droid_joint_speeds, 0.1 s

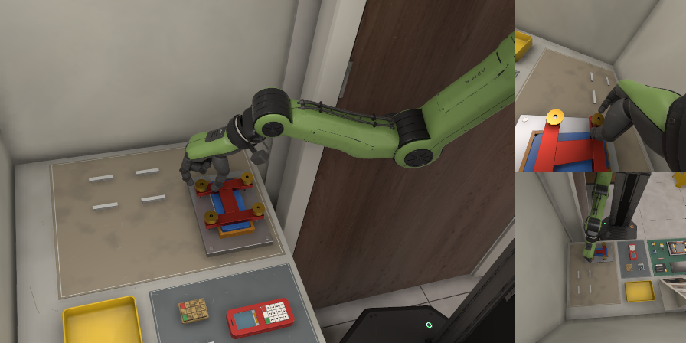R joints 22 7 85 -69 17, 618 -216 881, 5 7 -100, 96 -27 3, 20, tips 15 22 125, 15 71 125, 7 43 74, -10 40 66. Torso joints 773. Base. Camera 670 476 1706, -15 -65 -74, -99 10 11

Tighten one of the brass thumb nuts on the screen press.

[0.02, -0.07, -0.01, 0.06, -1.47, 0.80, 0.000, 0.000, 0.000, 0.000, 0.000, 0.000, 0.000, 0.000, 0.000, 0.000, 0.000, 0.000, 0.000, 0.000, 0.000, 0.00]
